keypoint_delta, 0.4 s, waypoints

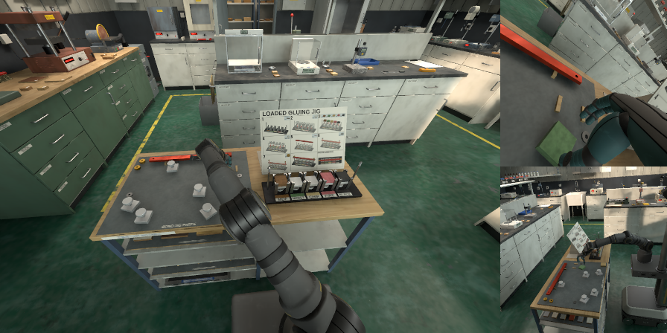R -116 557 598, 0 100 0, 36 0 93, 56, tips 13 5 104, 18 74 105, 3 74 106. Base. Camera 631, 0 67 75, 100 0 0

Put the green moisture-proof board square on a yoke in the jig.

R500552500501500504498500495t500500500i500499500m500499500 B500500500
